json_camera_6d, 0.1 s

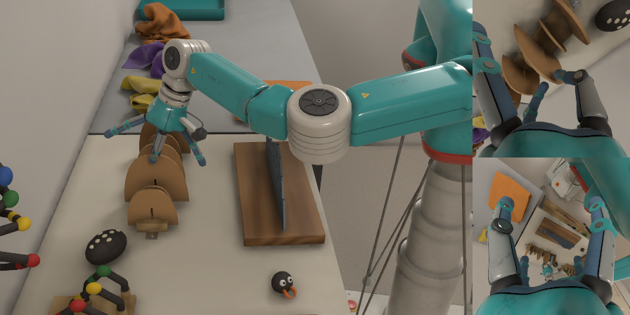R 291 -413 1097, -1 84 54, -18 53 -83, 126, tips 0 -73 123, 72 0 123, 0 72 123, -72 0 123. L -163 -8 1044, -35 79 50, 2 54 -84, 17, tips 0 15 123, 96 0 108, 0 -15 123, -96 0 108. Camera 682, 1 -84 -54
{"right": {"position": [0.291, -0.413, 1.097], "rotation": [0.984, 0.100, -0.146, -0.176, 0.529, -0.830], "gripper": 0.126, "thumb": [0.000, -0.073, 0.123], "index": [0.072, 0.000, 0.123], "middle": [0.000, 0.072, 0.123], "ring": [-0.072, 0.000, 0.123]}, "left": {"position": [-0.163, -0.008, 1.044], "rotation": [0.935, 0.286, 0.209, 0.024, 0.538, -0.843], "gripper": 0.017, "thumb": [0.000, 0.015, 0.123], "index": [0.096, 0.000, 0.108], "middle": [0.000, -0.015, 0.123], "ring": [-0.096, 0.000, 0.108]}}

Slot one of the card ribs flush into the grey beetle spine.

{"right": {"position": [0.291, -0.413, 1.097], "rotation": [0.984, 0.100, -0.145, -0.176, 0.529, -0.830], "gripper": 0.126, "thumb": [0.000, -0.073, 0.123], "index": [0.072, 0.000, 0.123], "middle": [0.000, 0.072, 0.123], "ring": [-0.072, 0.000, 0.123]}, "left": {"position": [-0.163, -0.002, 1.047], "rotation": [0.935, 0.286, 0.210, 0.024, 0.538, -0.842], "gripper": 0.017, "thumb": [0.000, 0.015, 0.123], "index": [0.096, 0.000, 0.108], "middle": [0.000, -0.015, 0.124], "ring": [-0.095, 0.000, 0.108]}}
